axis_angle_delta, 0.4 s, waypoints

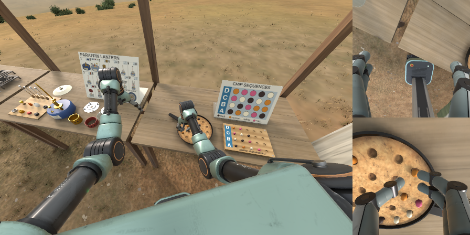R 545 -177 76, 0 0 -100, 41 91 0, 20, tips 0 -20 146, 12 18 146, -12 18 146. L 629 152 267, 0 0 -100, 0 -100 0, 126, tips 0 75 145, 12 -74 147, -12 -74 147. Base. Camera 129 -17 793, 59 -14 -79, -23 -97 0

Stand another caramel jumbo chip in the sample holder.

right position: 0.4 0.7 -0.2; rotation: -0.27 -0.30 -0.92 0.6; gripper: 1.9; thumb: 0.0 0.0 0.0; index: 0.0 -0.1 0.0; middle: 0.0 -0.1 0.0
left position: 0.0 -0.1 0.0
base: -0.1 0.0 0.0
